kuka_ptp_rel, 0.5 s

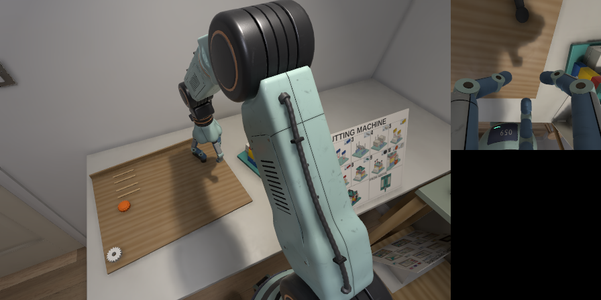R joints 12 28 98 -6 51 116, 458 -127 134, -12 -9 -99, -55 -83 14, 47, tips 0 -31 146, 27 16 146, -27 16 146. Torso joints 273. Base. Head -39 48. Camera 34 160 722, 52 -42 -74, -63 -78 0

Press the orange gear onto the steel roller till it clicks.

PTP_REL {A1 -12.77, A2 4.10, A3 -4.25, A4 -0.59, A5 0.70, A6 -3.73}
GRIP(47.9)
SET_index({index_x 1.6, index_y -0.1, index_z 0.0})
